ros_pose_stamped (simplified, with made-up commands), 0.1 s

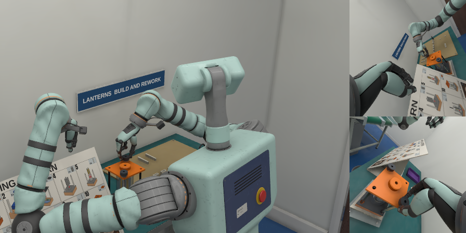R 475 -75 170, 0 1 -100, 30 95 1, 13, tips 12 21 105, 12 55 106, 5 38 53. L 426 199 324, 10 -14 -99, -58 80 -17, 9, tips 13 -29 105, 18 -50 105, 4 -50 106. Base. Camera -573 1013 957, 57 -73 -39, -78 -63 5
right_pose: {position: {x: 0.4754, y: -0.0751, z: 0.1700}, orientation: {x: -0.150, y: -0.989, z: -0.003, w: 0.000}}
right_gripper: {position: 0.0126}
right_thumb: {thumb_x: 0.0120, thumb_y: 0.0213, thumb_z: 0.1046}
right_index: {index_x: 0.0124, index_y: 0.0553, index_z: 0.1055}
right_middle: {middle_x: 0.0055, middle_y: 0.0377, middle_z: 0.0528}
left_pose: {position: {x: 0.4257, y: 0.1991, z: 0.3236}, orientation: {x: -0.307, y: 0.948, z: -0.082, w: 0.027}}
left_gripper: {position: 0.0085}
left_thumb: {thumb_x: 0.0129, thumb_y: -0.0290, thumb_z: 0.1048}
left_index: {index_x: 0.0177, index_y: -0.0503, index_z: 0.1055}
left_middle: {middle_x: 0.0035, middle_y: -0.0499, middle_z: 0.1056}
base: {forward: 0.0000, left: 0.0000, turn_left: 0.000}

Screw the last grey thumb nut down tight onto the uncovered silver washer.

right_pose: {position: {x: 0.4757, y: -0.0743, z: 0.1696}, orientation: {x: -0.085, y: -0.996, z: -0.002, w: -0.003}}
right_gripper: {position: 0.0133}
right_thumb: {thumb_x: 0.0121, thumb_y: 0.0205, thumb_z: 0.1047}
right_index: {index_x: 0.0125, index_y: 0.0558, index_z: 0.1055}
right_middle: {middle_x: 0.0055, middle_y: 0.0367, middle_z: 0.0538}
left_pose: {position: {x: 0.4257, y: 0.1995, z: 0.3235}, orientation: {x: -0.307, y: 0.948, z: -0.081, w: 0.027}}
left_gripper: {position: 0.0084}
left_index: {index_x: 0.0177, index_y: -0.0504, index_z: 0.1049}
left_middle: {middle_x: 0.0036, middle_y: -0.0498, middle_z: 0.1056}
base: {forward: 0.0001, left: 0.0001, turn_left: 0.000}
